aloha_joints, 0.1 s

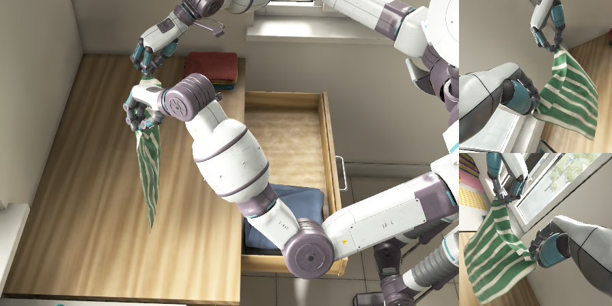R joints 116 46 -80 91 72 -53 12, 888 -162 621, 35 0 -94, 77 57 29, 0, tips 24 55 151, 34 68 154, 6 65 152. L joints 87 17 -29 87 48 -84 -15, 888 55 619, 35 -1 -94, -63 74 -24, 0, tips 21 -56 150, 29 -68 154, 6 -64 152. Torso joints 495. Base. Camera 682 1061 1618, -1 -67 -74, -100 1 1
[1.522, 0.305, -0.500, 1.520, 0.835, -1.464, -0.256, 0.00, 0.021, -0.056, 0.150, 0.029, -0.068, 0.154, 0.006, -0.064, 0.152, 2.019, 0.800, -1.389, 1.595, 1.248, -0.923, 0.214, 0.00, 0.024, 0.055, 0.151, 0.034, 0.068, 0.154, 0.006, 0.065, 0.152, 0.495, 0.000, 0.000, 0.000]

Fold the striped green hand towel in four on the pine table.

[1.522, 0.305, -0.500, 1.520, 0.835, -1.465, -0.255, 0.00, 0.025, -0.078, 0.140, 0.029, -0.049, 0.145, 0.007, -0.059, 0.149, 2.019, 0.801, -1.389, 1.595, 1.248, -0.922, 0.215, 0.00, 0.025, 0.078, 0.140, 0.029, 0.048, 0.145, 0.007, 0.061, 0.149, 0.495, 0.000, 0.000, 0.000]
